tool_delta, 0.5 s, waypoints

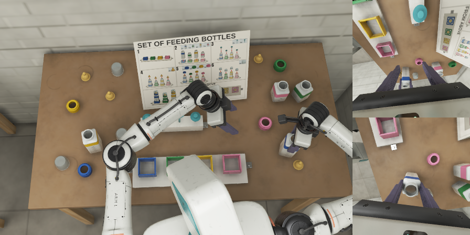R 401 1345 453, 0 100 0, 27 0 96, 53. L 182 1278 513, 50 87 0, -1 0 100, 78. Base. Camera 1446, -1 93 38, 100 1 0

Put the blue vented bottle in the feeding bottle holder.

R504499472500500500490 L525491480500500499500 B500500500
